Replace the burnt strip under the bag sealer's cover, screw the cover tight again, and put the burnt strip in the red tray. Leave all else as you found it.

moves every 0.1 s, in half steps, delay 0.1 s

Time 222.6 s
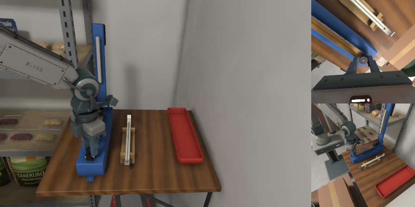C532 R454624373499600500578500437024e392519331

R498500501500394500500
R498500501502390499500
R498500501502392499494
R498500501500392500500
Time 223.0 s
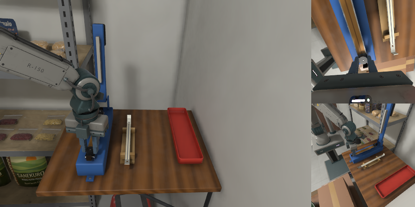C532 R454624374500600500599500510024e395520326

R497500500500392500500
R497500500501400502500
R497500500501438502500
R498500501500484500510
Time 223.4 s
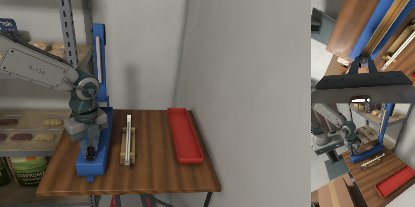C532 R454624373500600500566500575024e397521322

R498500501500542500508
R500500500500586500500
R503500500500606500500
R503500500500608500500
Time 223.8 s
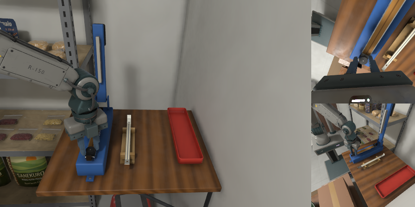C532 R454624374500600500590500545032e395520325

R503498500500608500500
R502498499500608500500
R502500499500608500500
R502500499500602500500
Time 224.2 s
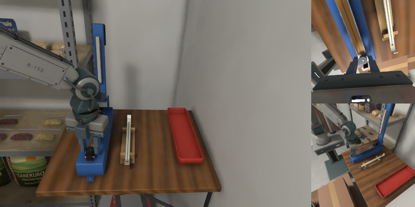C532 R454624374500600500590500455032e392519330

R502500499500564500500
R500500500500514500488
R500500500500456500500
R498500501500412500500
